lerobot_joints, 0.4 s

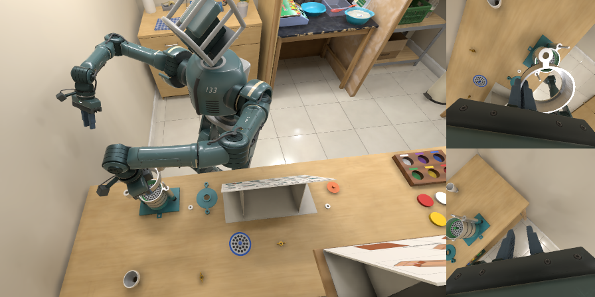R joints 127 72 -112 111 -89 72 28, 494 -332 321, 49 9 -87, 19 -98 1, 26. L joints 112 20 -99 68 -70 98 21, 542 117 332, -2 1 -100, -44 -90 0, 3. Torso joints 414. Base. Camera 584 518 983, -41 -38 -83, -61 79 -6
{"right_j1.pos": 127.1, "right_j2.pos": 71.6, "right_j3.pos": -112.1, "right_j4.pos": 111.1, "right_j5.pos": -89.3, "right_j6.pos": 71.9, "right_j7.pos": 28.2, "right_grip.pos": 23, "left_j1.pos": 112.1, "left_j2.pos": 20.4, "left_j3.pos": -99.2, "left_j4.pos": 67.6, "left_j5.pos": -70.2, "left_j6.pos": 97.8, "left_j7.pos": 20.6, "left_grip.pos": 3, "t1.pos": 414.4, "forward.pos": 0.0, "left.pos": 0.0, "turn_left.pos": 0.0}

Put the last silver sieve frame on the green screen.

{"right_j1.pos": 127.0, "right_j2.pos": 71.6, "right_j3.pos": -112.2, "right_j4.pos": 111.0, "right_j5.pos": -89.4, "right_j6.pos": 71.9, "right_j7.pos": 28.2, "right_grip.pos": 23, "left_j1.pos": 112.1, "left_j2.pos": 20.4, "left_j3.pos": -99.1, "left_j4.pos": 67.6, "left_j5.pos": -70.1, "left_j6.pos": 97.7, "left_j7.pos": 20.6, "left_grip.pos": 0, "t1.pos": 414.4, "forward.pos": 3.9, "left.pos": -5.9, "turn_left.pos": -1.1}
